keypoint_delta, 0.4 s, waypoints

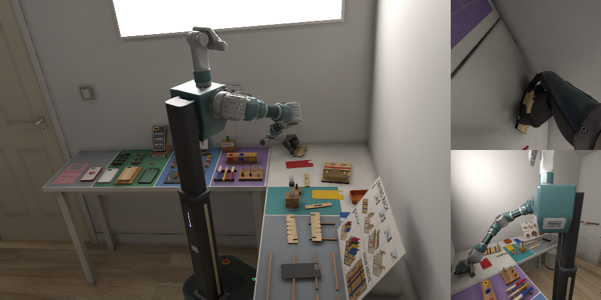R 285 1112 2038, 53 82 -21, 37 0 93, 18, tips 17 23 107, 17 69 108, 7 43 65, -10 41 59, -22 41 53. Base. Camera 1115, -5 46 89, 99 11 0

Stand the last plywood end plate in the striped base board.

R500497500505500514494500487t501510497i502489496m500501498r499501498l500501498 B500500500
